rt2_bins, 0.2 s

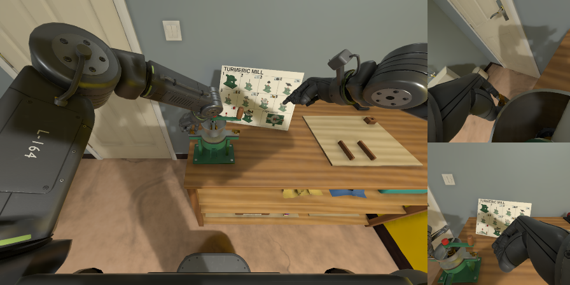R 485 -201 364, 21 60 -77, 94 -34 -1, 0, tips 18 37 67, 15 40 105, 5 37 62, -8 34 56, -19 33 50. L 578 90 167, 6 -3 -100, -36 -93 0, 5, tips 14 -27 105, 13 -54 106, 5 -37 62, -9 -34 55, -18 -33 50. Base. Head 0 49. Camera 137 -1 598, 66 0 -76, 0 -100 0

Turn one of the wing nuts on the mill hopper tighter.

0 128 128 128 128 128 128 253 128 128 128 128 128 128 128 128 128 128 128 128 128 128 128 128 129 128 132 135 101 255 129 116 123 130 141 123 128 128 126 128 128 126 128 128 126 128 128 128 128 128
